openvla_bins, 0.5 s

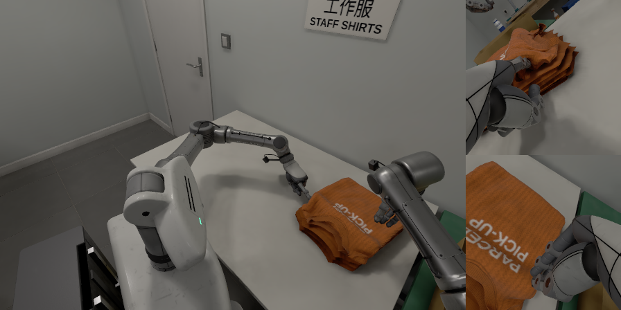R 451 193 694, -27 84 46, 81 -6 59, 0, tips 17 43 134, 25 54 135, 6 54 134, -11 55 131. L 277 171 1007, 13 87 48, -54 -34 77, 0, tips 27 -86 102, 29 -155 104, 6 -43 72, -11 -40 63. Base. Camera 792, -2 -78 -63

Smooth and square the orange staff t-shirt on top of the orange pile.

128 128 128 128 128 128 0 128 128 128 128 128 128 128 128 128 128 128 128 130 129 128 128 128 128 0 128 128 128 128 128 128 128 128 128 128 128 128 128 128 128
